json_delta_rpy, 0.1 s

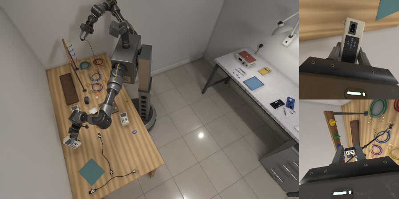R 531 -186 470, 58 33 -74, -56 -50 -66, 33. L 365 713 158, 30 56 -78, -46 79 39, 48. Base. Camera -282 1073 1450, 6 -55 -83, -99 -15 3

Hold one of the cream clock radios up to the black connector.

{"right": {"grip": 0.00}, "left": {"position": {"x": -6.2, "y": 2.1, "z": -4.3}, "rotation": {"roll": 0.6, "pitch": -4.8, "yaw": 4.4}, "grip": 0.35}}
